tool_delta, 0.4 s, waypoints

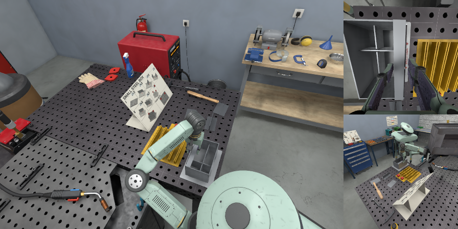R 60 878 559, -2 100 1, -92 -2 39, 36. Base. Camera 1001, -5 72 69, 100 7 0

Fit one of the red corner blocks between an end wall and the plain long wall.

R445524471500501444514 B500500500
